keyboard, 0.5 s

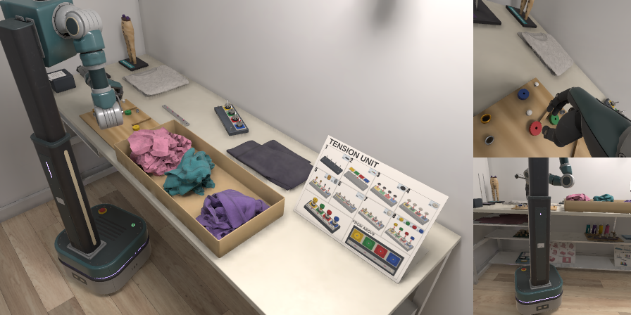R -596 941 1706, -2 100 -3, 57 3 82, 28, tips 15 25 124, 24 68 125, 6 68 126, -10 40 66, -21 39 59. Base. Camera 1827, 0 60 80, 100 0 0

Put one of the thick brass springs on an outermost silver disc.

> a95 f26 w21 i1 q6 l1
